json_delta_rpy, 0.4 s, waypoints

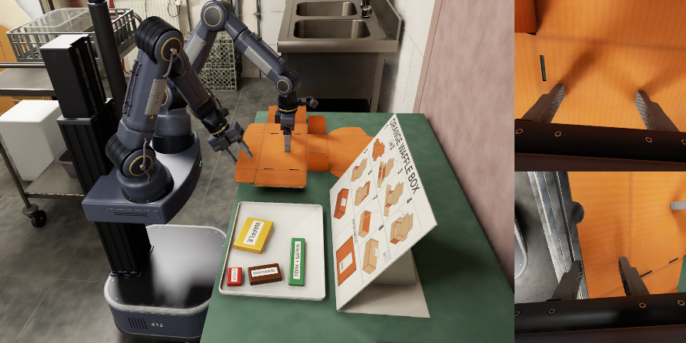R 344 3 11, 51 0 -86, 86 -1 51, 48. L 494 116 15, 1 0 -100, -1 -100 0, 94. Base. Camera 546 -1113 744, -11 81 -57, 99 11 -4

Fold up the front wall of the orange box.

{"right": {"position": {"x": 7.4, "y": -0.6, "z": 16.8}, "rotation": {"roll": -0.1, "pitch": 0.0, "yaw": 0.3}}, "left": {"position": {"x": -0.9, "y": 0.6, "z": -12.3}, "rotation": {"roll": 0.2, "pitch": 0.2, "yaw": 0.1}}, "base": {"forward": 0.0, "left": 0.1, "turn_left": 0.0}}
